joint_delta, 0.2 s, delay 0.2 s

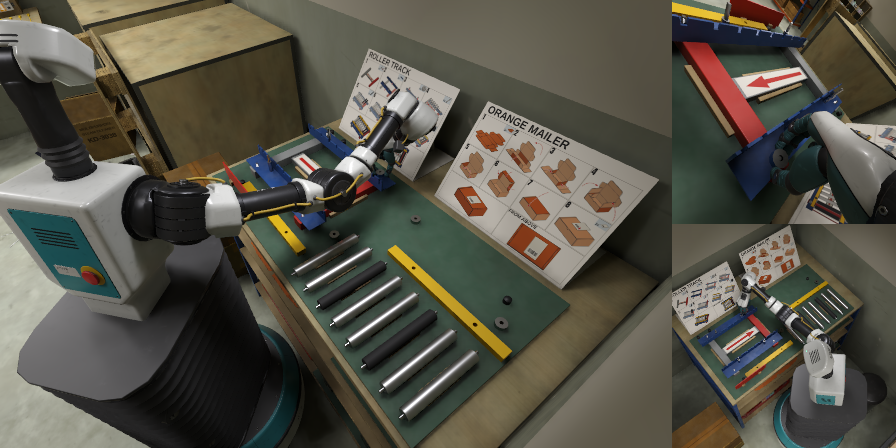R joints 67 41 50 63 -114 -84, 544 -490 61, 0 0 -100, 30 96 0, 23, tips 14 27 125, 24 65 126, 7 64 126, -10 40 66, -21 39 59. Torso joints 212. Base. Camera -329 -589 757, 66 20 -73, 22 -97 -6

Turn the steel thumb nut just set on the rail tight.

R354566694596630758480t505540482i498481493m499482491r500500496l501501497 B500500500
